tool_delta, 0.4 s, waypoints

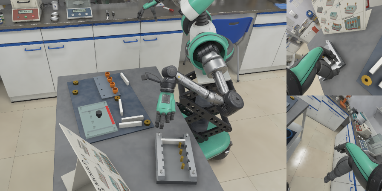R 48 637 1676, 0 100 0, -100 0 2, 96, tips 15 -12 123, 21 106 124, 4 106 125, -13 107 122, -28 104 102. L 93 752 780, -2 100 -4, 13 4 99, 23, tips 15 -28 124, 24 -66 126, 6 -66 125, -10 -40 66, -21 -39 60. Base. Camera 844, 2 61 79, 100 -3 0

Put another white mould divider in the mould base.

R500500500 L588619485497500535501t500500501m500500501l500500500 B500500500
